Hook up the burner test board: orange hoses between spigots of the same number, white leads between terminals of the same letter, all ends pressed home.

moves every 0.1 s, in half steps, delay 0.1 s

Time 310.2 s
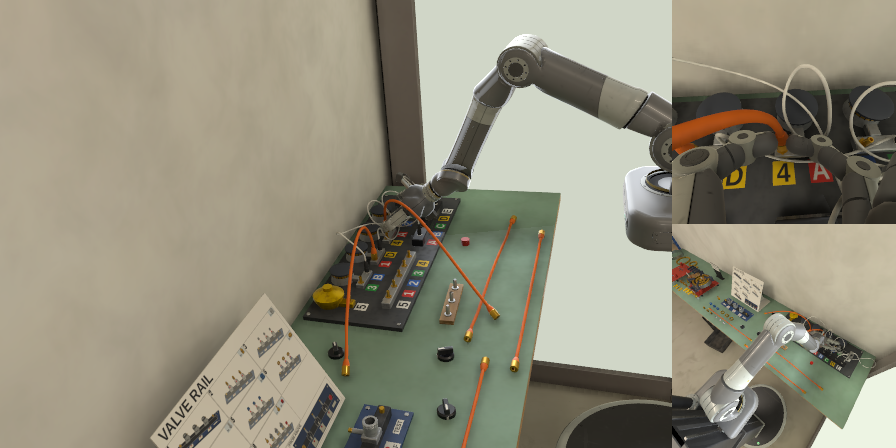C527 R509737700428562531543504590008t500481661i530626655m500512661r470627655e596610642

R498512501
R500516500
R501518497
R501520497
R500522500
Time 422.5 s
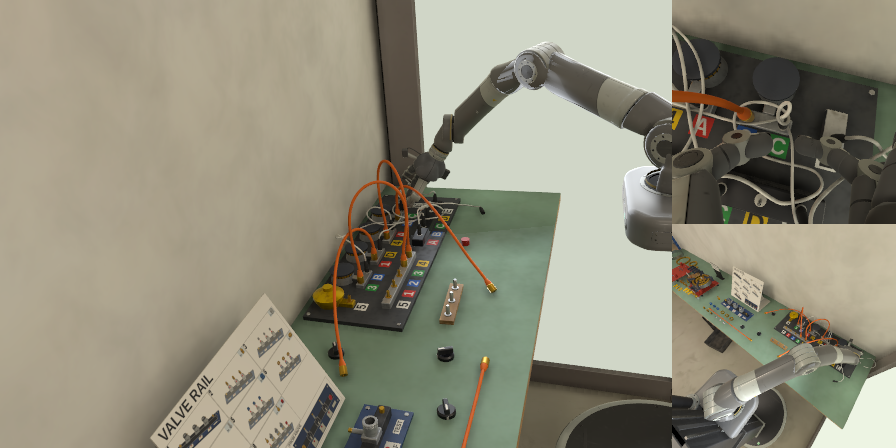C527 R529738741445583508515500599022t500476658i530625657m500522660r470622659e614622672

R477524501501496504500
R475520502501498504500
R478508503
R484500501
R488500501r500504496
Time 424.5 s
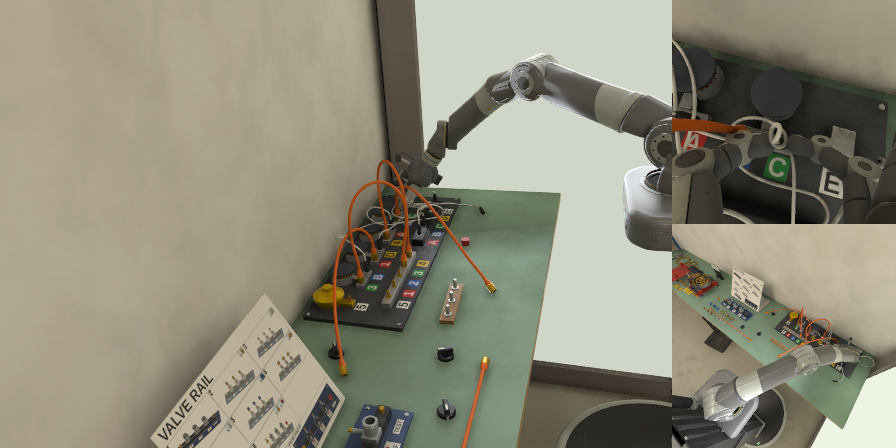C527 R522742742443582508513500599011t500478658i530625657m500512661r470622659e612629673

Rt500509496i500497502m500489493r500501499
Rt500518490i500494505m500475482r500498502
Rt500526484i500493506m500464470r500495504
Rt500526482i500492506m500461465r500492506
Rt500524484i500492506m500461466r500492506
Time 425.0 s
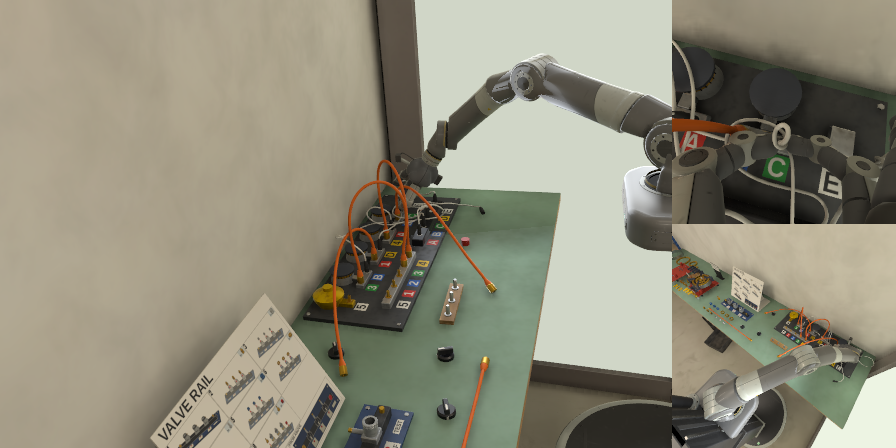C527 R522742742443582508513500599005t500483656i530618663m500512661r470615665e612630673

Rt500524484i500492506m500460465r500494504
Ri500492505m500459464
Rt500524483i500492505
Rt500525483i500492505r500502499
Ri500492505m500458463
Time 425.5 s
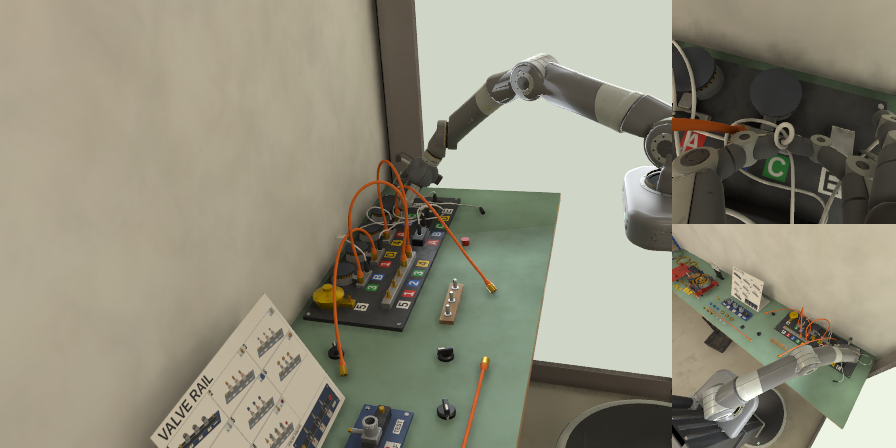C527 R522742742443582508513500599005t500484657i530605671m500512662r470605672e612629673

Ri500492504
hold
hold
Rt500525482i500517490r500510493
Ri500524484r500511492
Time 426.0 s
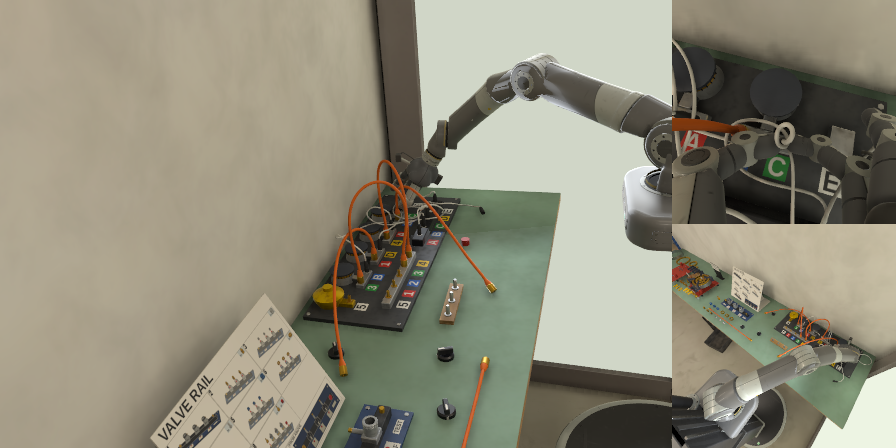C527 R522742742443582508513500599005t500485657i530601673m500512662r470609670e612629673

Ri500524484r500511491
Ri500515488r500511491
Rr500510491
hold
hold
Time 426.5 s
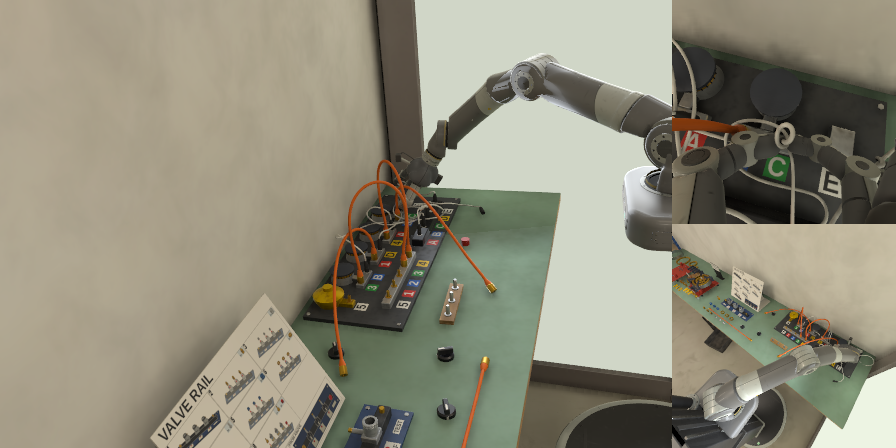C527 R522742742443582508513500599005t500485657i530626656m500512662r470623659e612629673

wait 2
R499496498
R499490498
R499486498
R502482499
R513494498500500507500
R523502494499500513500
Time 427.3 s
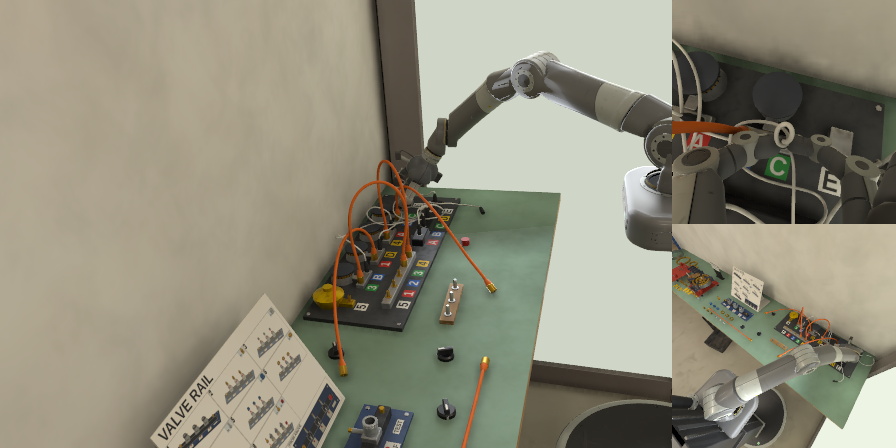C527 R522739742442581508513500599004t500485657i530626656m500512662r470623659e614626674

R521510495498500511500
R512514499
R503518498
R501514502
R501506509
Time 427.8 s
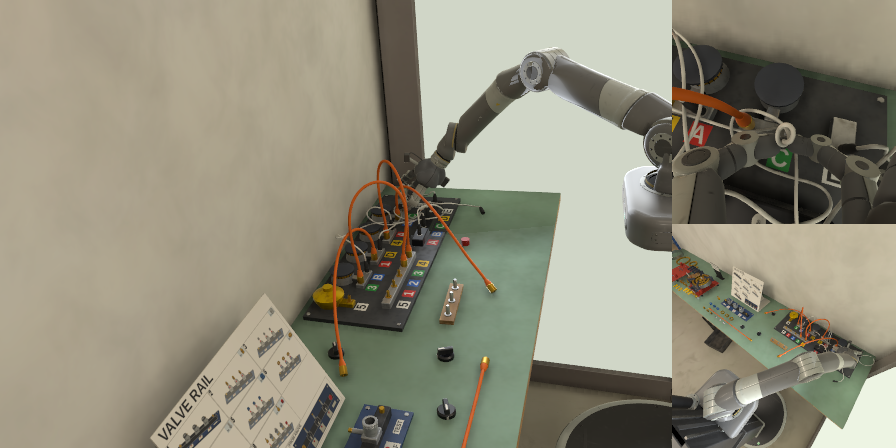C527 R526743741437578507513502599004t500485657i530626656m500512662r470623659e619627678

R501502516
R495500518
R489500519
R485500513
R484500508
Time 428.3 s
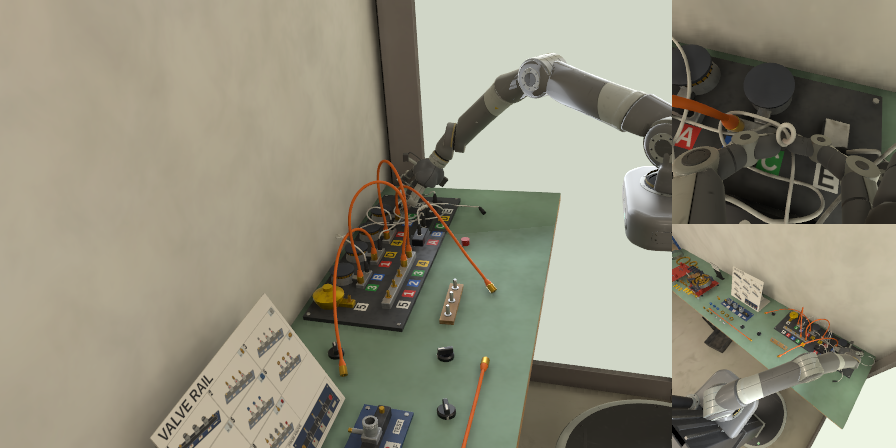C527 R525744745437578507513502599004t500485657i530626656m500512662r470623659e617632678

R483498504
R484498501
R491492497
R496482493
R502478489
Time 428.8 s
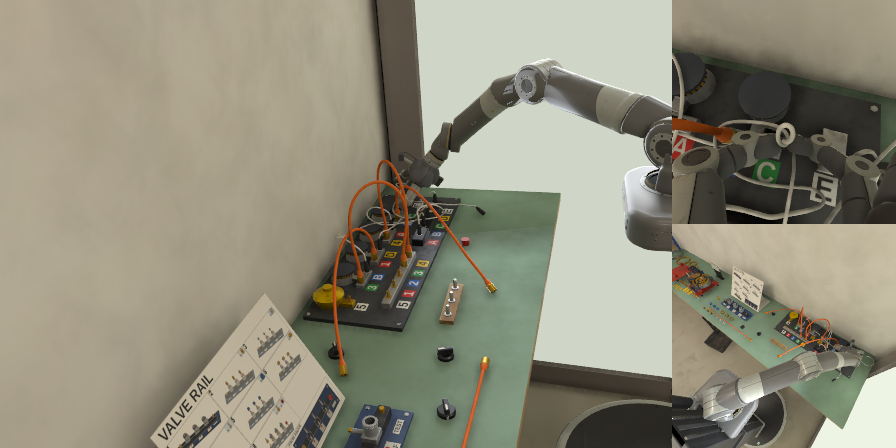C527 R522742746437577507514502599004t500485657i530626656m500512662r470623659e616632677

R506480484
R506486484
R504494488
hold
hold
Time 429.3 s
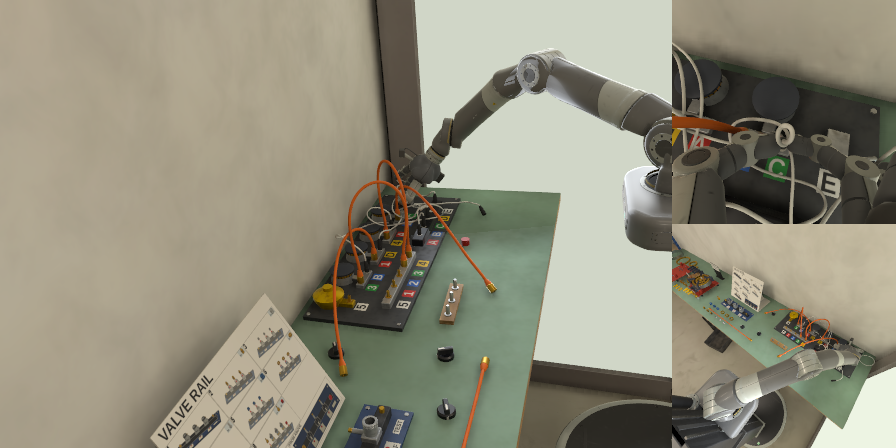C527 R522739742437578507513502599004t500485657i530626656m500512662r470623659e617627676

hold
hold
hold
hold
hold
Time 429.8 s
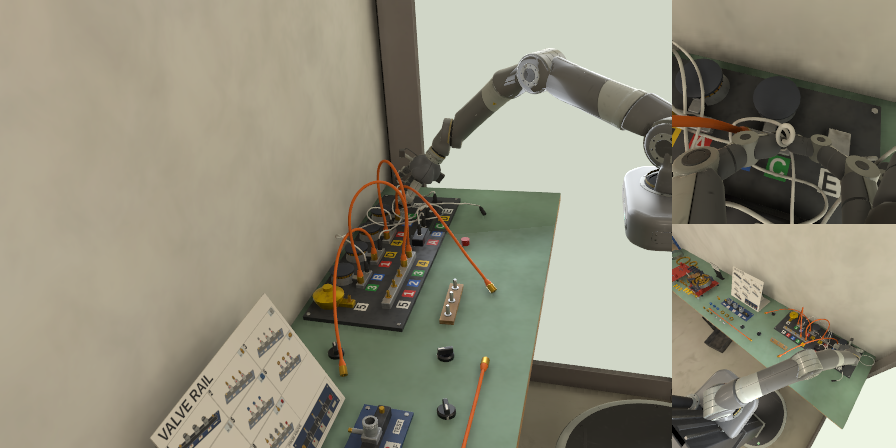C527 R523739742437578507513502599004t500485657i530626656m500512662r470623659e617627676

hold
hold
hold
hold
hold
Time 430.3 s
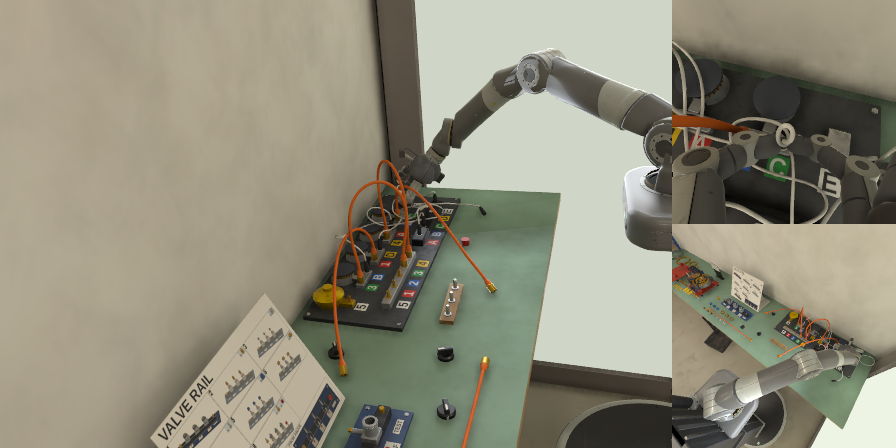C527 R523739742437578507513502599004t500485657i530626656m500512662r470623658e617627676

hold
hold
hold
hold
hold
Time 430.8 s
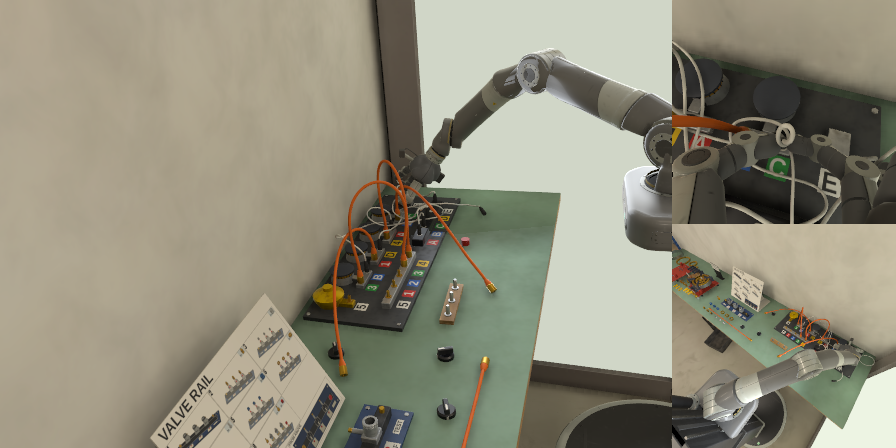C527 R523739742437578507513502599004t500485657i530626656m500512662r470623658e617627676

hold
hold
hold
R502500499
R502502499502500499500
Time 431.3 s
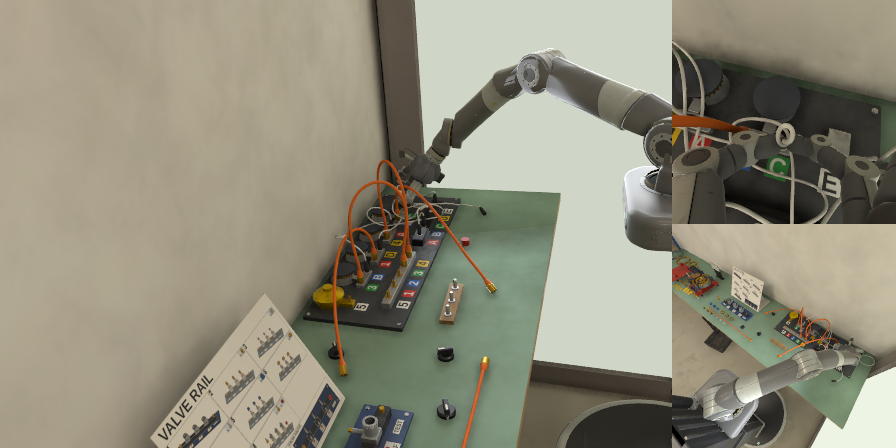C527 R523739742437578507513502599004t500485657i530626656m500512662r470623658e617627676

R502504499
R499506498
R500506500
R500506500
R500508500
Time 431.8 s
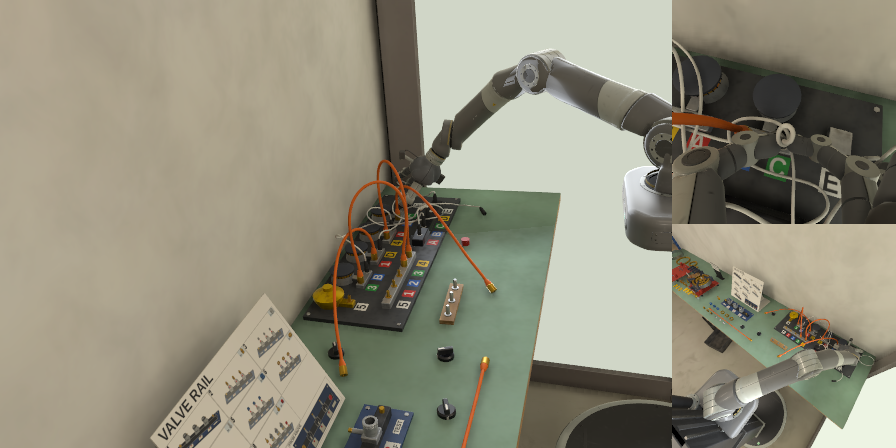C527 R523740742438578507513501599004t500485657i530626656m500512662r470623658e616627676

R500508500
R500510500
R500510500
hold
R502508499
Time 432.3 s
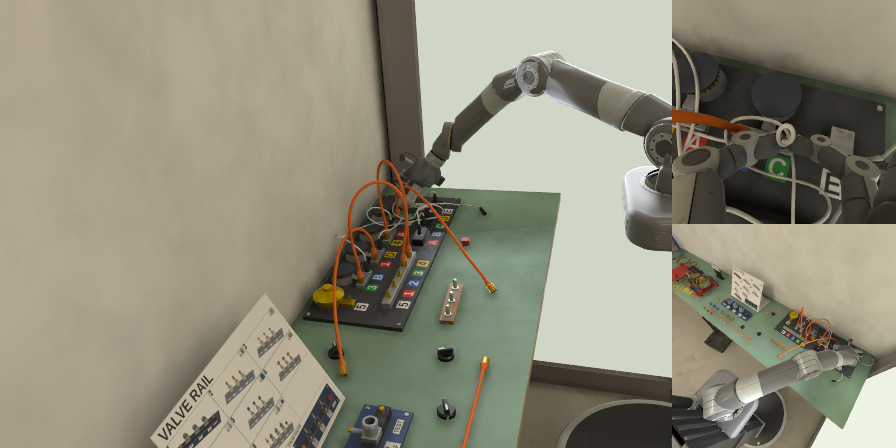C527 R523742742438578508513501599004t500485657i530626656m500512662r470623658e616629676

hold
hold
R500506500
hold
R502510499
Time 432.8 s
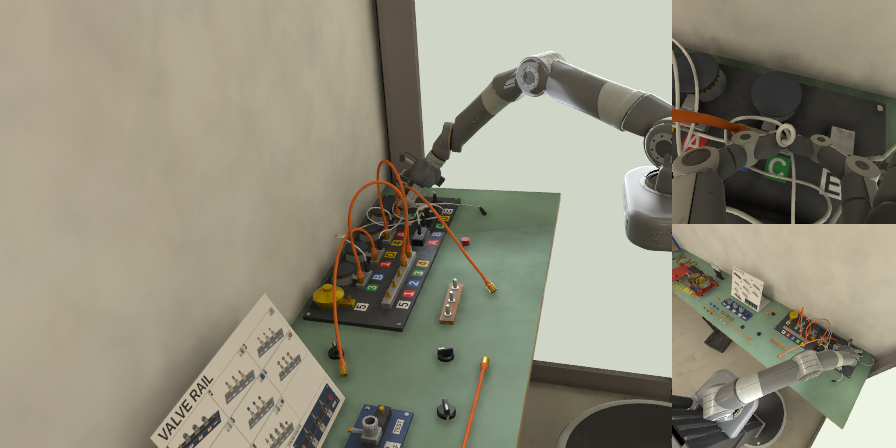C527 R523742742438578508513501599004t500485657i530626656m500512662r470623658e616629676

R502518499
R502524499
R502526499
R502532499
R502538499
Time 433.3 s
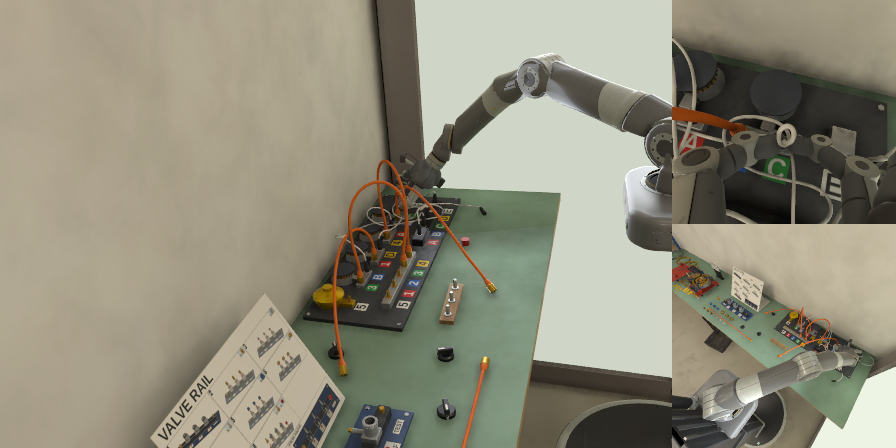C527 R523743742437577508513501599005t500485657i530626656m500513662r470623658e616630677

R502542499
R502548499
R503548501
hold
hold
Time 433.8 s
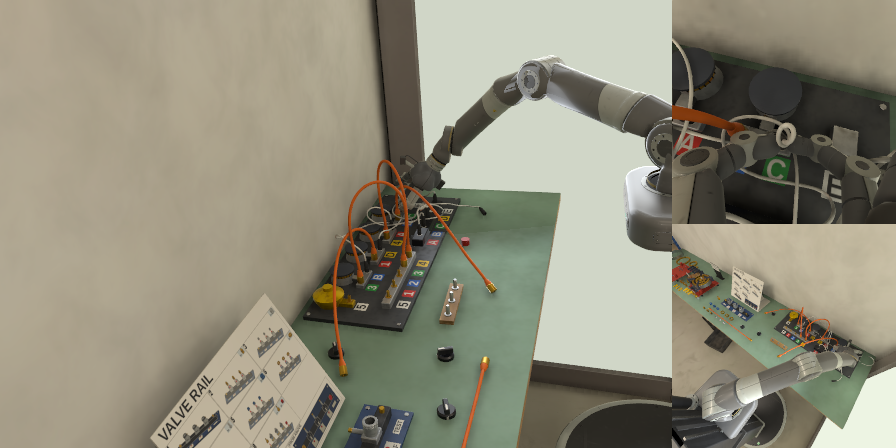C527 R522744742437577508513500599005t500484656i530626656m500512661r470624658e616632677

hold
R502528499
R503516501
R503506501
R501496502
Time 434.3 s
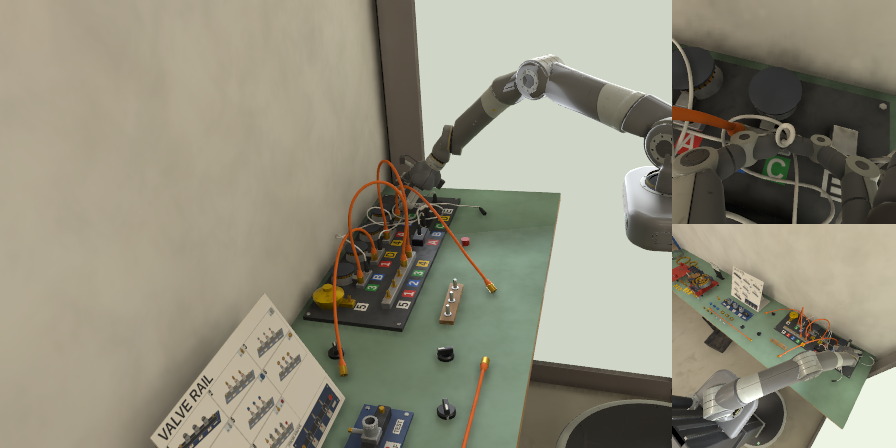C527 R523744742438578508513501599005t500484657i530626656m500512662r470624658e616631677

R500496500
hold
R500496500
hold
Rt500508497i500499501m500474480r500502498
R500498500t500490501m500513497
R499502498t500485502m500518496
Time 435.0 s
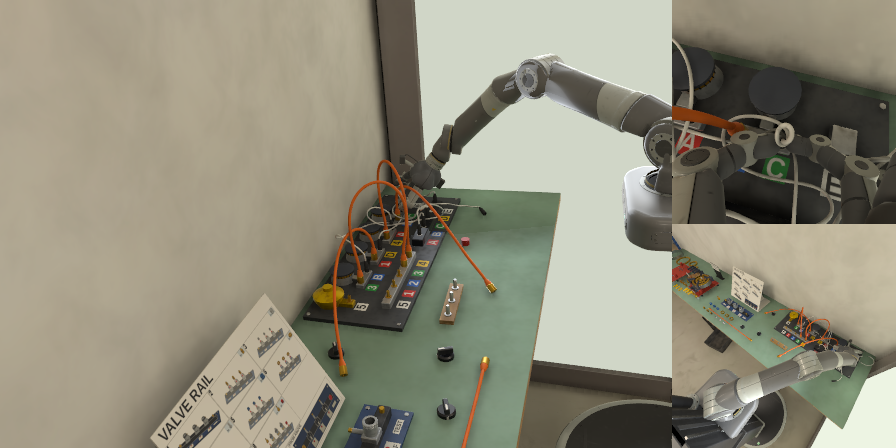C527 R523744743438578508513501599006t500482658i530625656m500511661r470623658e616630677

Rt500484501m500521496
Rt500491500m500511500
R503500498t500497499m500501501
R506500498m500497502
R514496500t500502500m500497502
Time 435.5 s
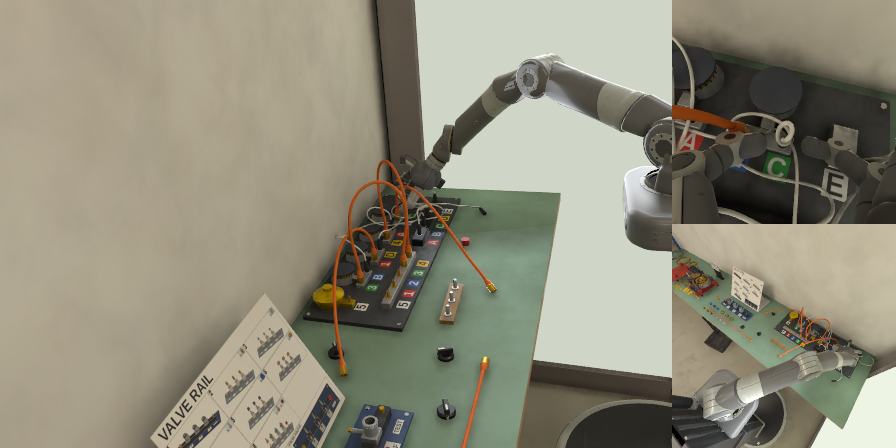C527 R523744742438578507513501599035t500470657i530625657m500528659r470623658e617630677

R522490497m500498501
R528482495
R531472496t500501500
R534462496t500501500
R537454497e520450491
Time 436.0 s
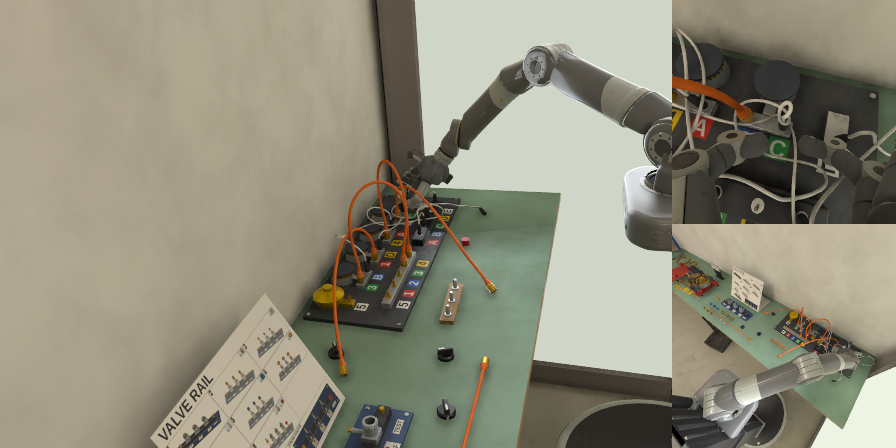C527 R531738741438578508513501599031t500471658i530625657m500526660r470623658e623620678

R540446495
R542440494
R545440496
R543448495
R524468496
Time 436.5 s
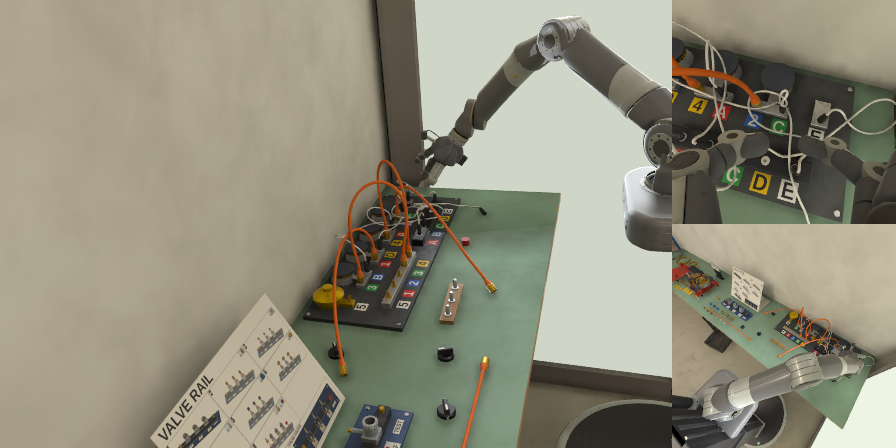C527 R543722740437578508513501599031t500472658i530625657m500526660r470623658e631605674

R506490498
hold
hold
R515500497491502497500t500496500m500504500
R530502494481504493500t500493500m500507500
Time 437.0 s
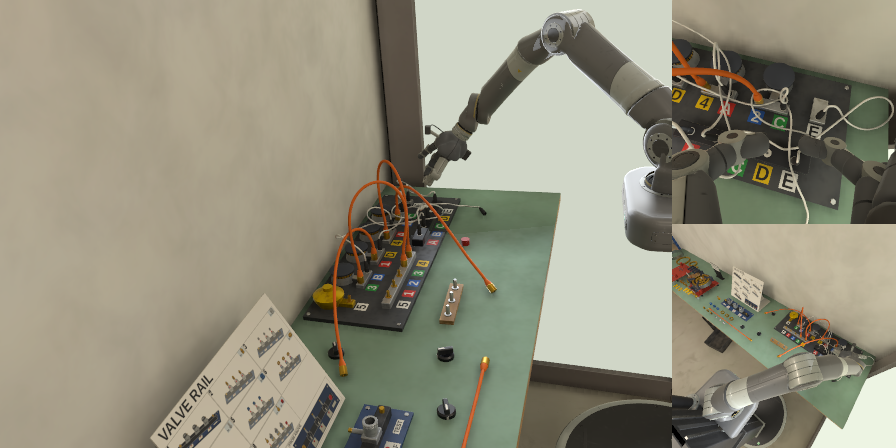C527 R545721739439579506514504599032t500471658i530625657m500526660r470623658e631604673

R539502493474506491500
R545504491467508486500t500496500
R547502490463512481500
R547504490460516476500
R547504490460520474500
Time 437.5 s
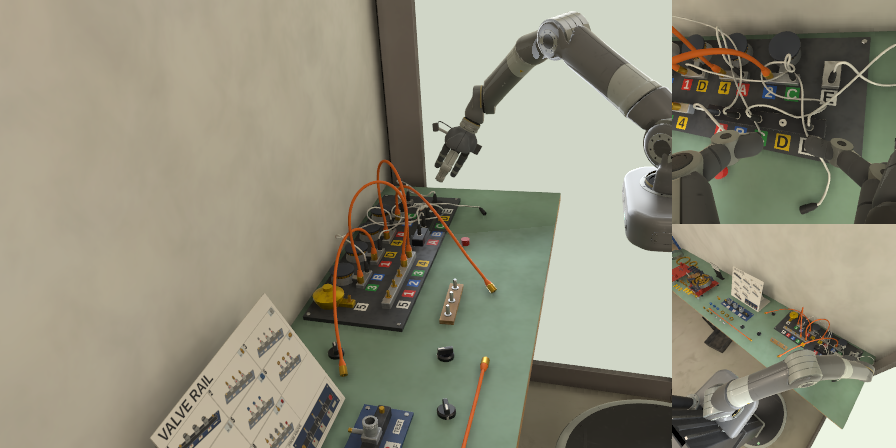C527 R557722737450585486527531591044t500466658i530625657m500533660r470623658e627607673

R545504491464522471500
R544504490470524470500
R543504488475526466500
R543504488480530463500
R541504489486530461500
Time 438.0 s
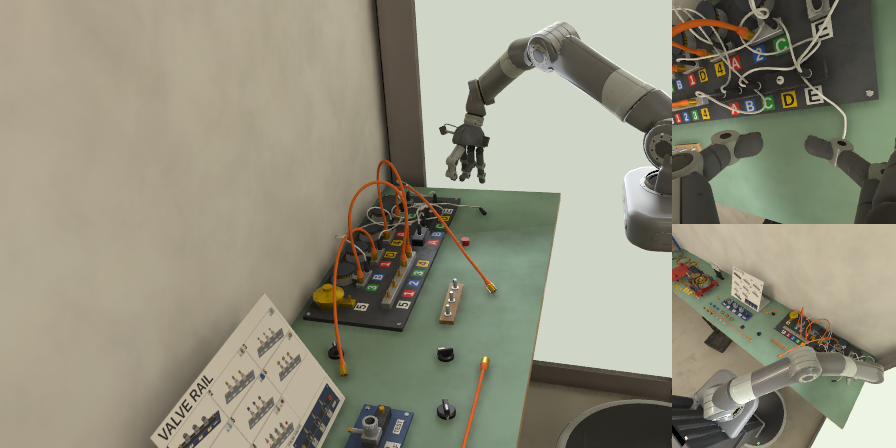C527 R570723734471591472559541570044t500465658i530625657m500533660r470623658e621612672

R543504493493532461500
R544506497499532462500
R542508508506530462500
R535512520510530462500
R521520527511526466500
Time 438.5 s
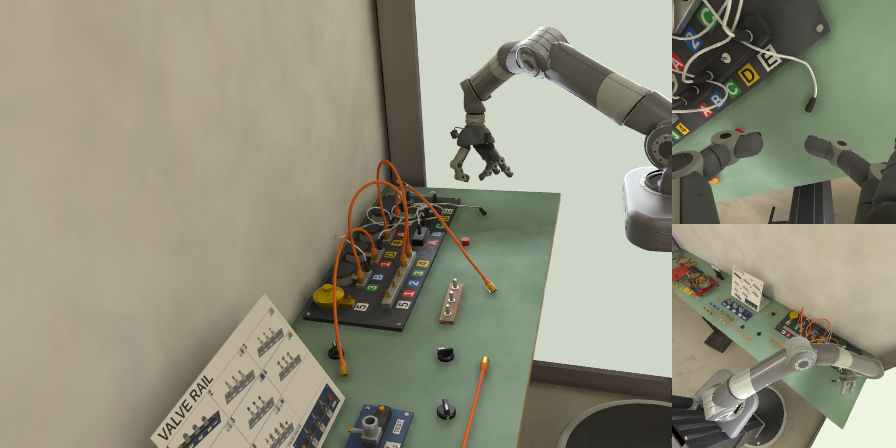C527 R582725735496597478588514546044t500465658i530625657m500533660r470623658e612614666

R509528528511522471500
R505532521512516478500
R503530512510510483500
R501516504506506491500
R501504502503502498500
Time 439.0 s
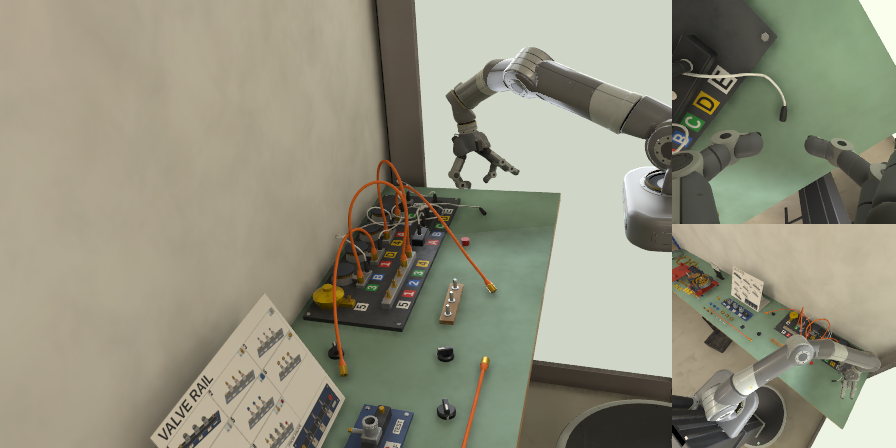C527 R584732740513598485594493533044t500465658i530625657m500533660r470623658e605624665

R500500500
hold
hold
hold
R506528491511500505500t500502500m500495500r500502498
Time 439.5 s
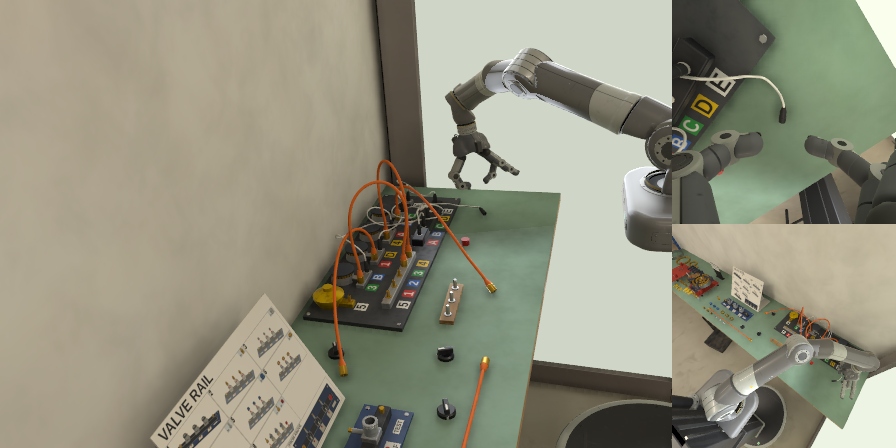C527 R584732740512598486594493533044t500465658i530625657m500533660r470623658e605624664

R509560484521500510500
R511572481525502512500t500504500m500495500
R510570483525502512500t500506500m500495500r500502498
R510562491517502508500m500495500
R505548497t500504500m500495500
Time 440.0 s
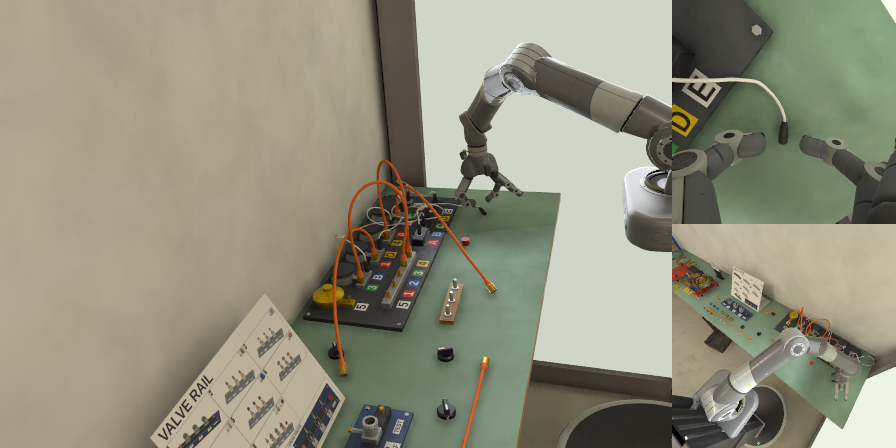C527 R587749737503600505595496531031t500471658i530625657m500525660r470622659e601619658

R503532501t500503500m500495500
R501520502t500503500m500495500
R501508502t500503500m500495500
Rt500504500m500495500
Rt500504500m500495500
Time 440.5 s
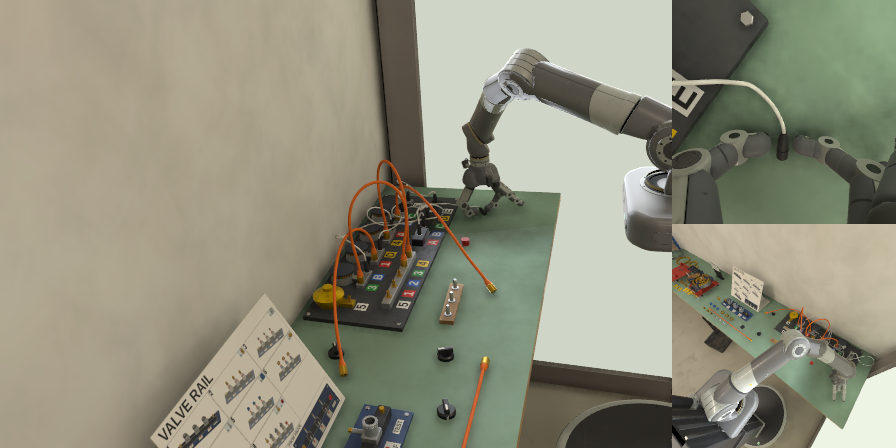C527 R587754737503600505595495531020t500475658i530625657m500518660r470622660e601623659

Rt500504500m500495500
Rt500505500m500495500
Rt500505499m500495500
Rt500505499m500495500
Rt500500499m500499499
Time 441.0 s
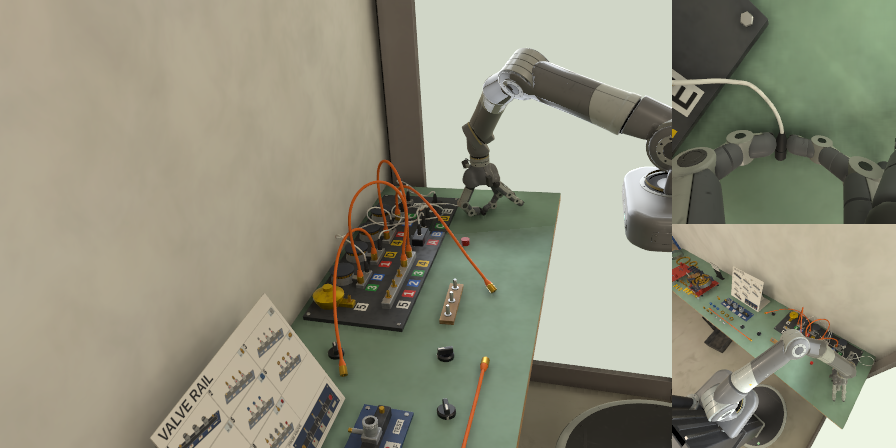C527 R587754737503600505595495531009t500480658i530625657m500512661r470622660e601622659

Rt500501498i500498502m500496497r500502498
Rt500503497i500493506m500493495r500498501
Rt500506497i500493506m500491495r500494505
R500498500t500506497i500492506m500490495r500493506
R500488500t500508497i500492506m500488494r500494504
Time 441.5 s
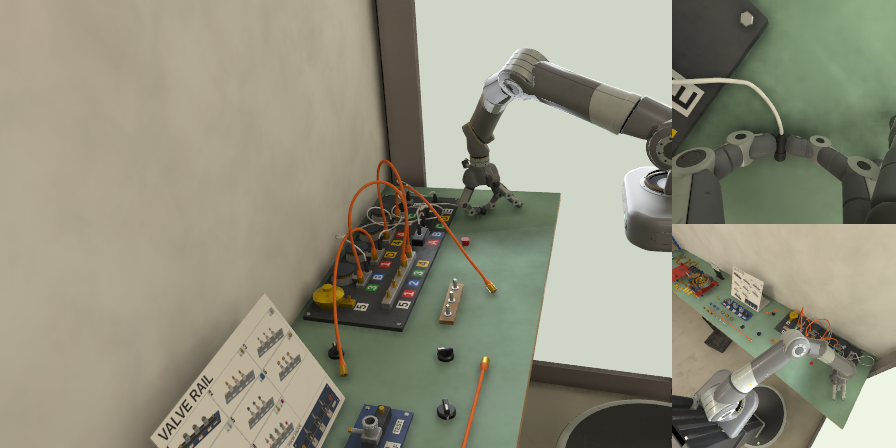C527 R587754737503600505595495531007t500481657i530618663m500510659r470615666e601622659

R500478500i500492506r500495503
R499464498503498501500t500509496i500492505m500487493r500496503
R498456497508496502500i500492505r500493505
R493460493518492505500i500492505r500493504
R487470492529490507500i500492505r500499501
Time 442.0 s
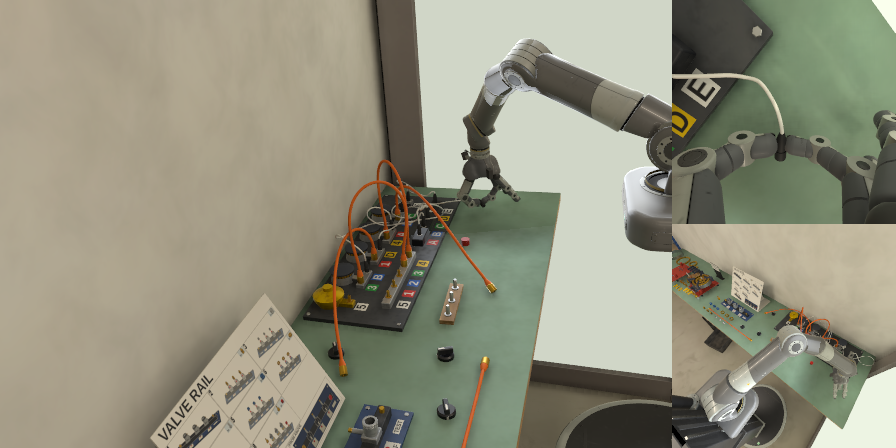C527 R586745737500599513594495534006t500481657i530606671m500510659r470606672e601613654

R483476490537488509500i500492505m500486493r500502499e493448447
R484476487540488509500i500494503r500499500
R485480488539490508500r500499500
R485484488538492506500r500501499
R486484490538494506500i500498501
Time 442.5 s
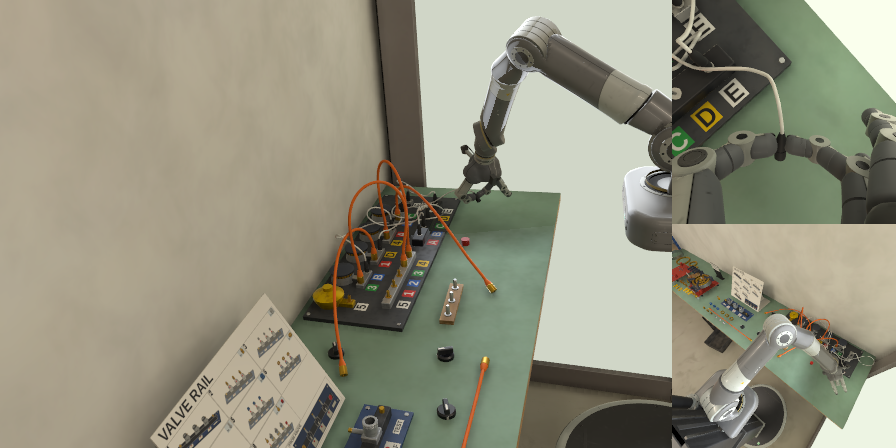C527 R581739734490588546591489540006t500481657i530597675m500510660r470601675e604599645

R483482490537494509500e535474520
R481480489538492510500e513492508
R472480487541492514500e494506499
R466476485541488518500
R466474485536482521500
